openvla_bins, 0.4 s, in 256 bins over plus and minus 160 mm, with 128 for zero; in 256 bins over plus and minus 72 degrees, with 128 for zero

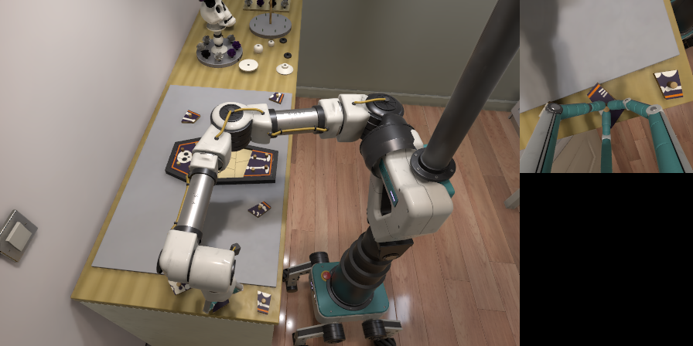R -107 319 860, -8 48 88, 53 76 -37, 5, tips 0 -8 198, 7 5 198, -9 5 198. Base. Camera 920, -1 -60 -80

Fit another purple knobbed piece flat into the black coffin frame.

133 76 139 129 108 91 36 128 128 128 128 128 128 128 128 128 128 128 128
